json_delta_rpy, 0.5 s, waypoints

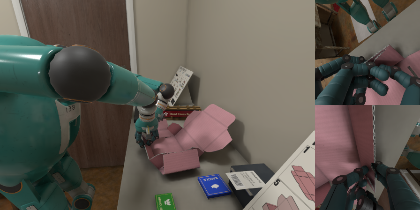R 429 -43 40, -4 30 -95, -99 -11 0, 0, tips 0 -5 143, 12 6 147, -12 11 147. L 418 -20 52, -48 -39 -78, 41 69 -60, 0, tips 0 32 128, 12 21 97, -12 21 93. Base. Camera 430 -646 425, 8 94 -33, 100 -9 -2

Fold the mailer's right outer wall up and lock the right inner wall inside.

{"right": {"position": {"x": 4.1, "y": 0.3, "z": -0.7}, "rotation": {"roll": 0.1, "pitch": 0.1, "yaw": -0.7}, "thumb": {"thumb_x": 0.0, "thumb_y": 19.0, "thumb_z": -10.0}, "index": {"index_x": 0.0, "index_y": -24.6, "index_z": -14.1}, "middle": {"middle_x": 0.0, "middle_y": -34.1, "middle_z": -21.0}}, "left": {"position": {"x": 16.5, "y": 9.7, "z": 5.9}, "rotation": {"roll": 4.4, "pitch": -2.4, "yaw": 11.9}, "thumb": {"thumb_x": 0.0, "thumb_y": -0.9, "thumb_z": 1.9}, "index": {"index_x": 0.0, "index_y": 0.2, "index_z": 0.1}, "middle": {"middle_x": 0.0, "middle_y": -0.3, "middle_z": 0.4}}, "base": {"forward": 0.1, "left": -0.1, "turn_left": 0.0}}
